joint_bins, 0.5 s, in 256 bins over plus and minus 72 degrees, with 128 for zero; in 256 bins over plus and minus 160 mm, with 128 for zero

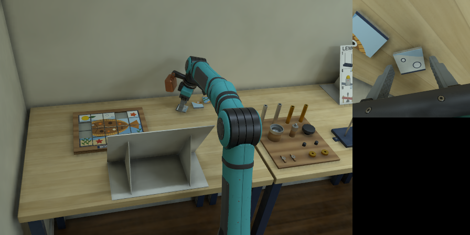R joints -7 17 87 10 70 -65, 834 134 26, 6 18 -98, -94 35 0, 65. Base. Camera -539 313 1010, 79 -9 -61, -6 -100 7

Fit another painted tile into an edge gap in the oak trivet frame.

128 128 129 128 127 128 150 128 128 128
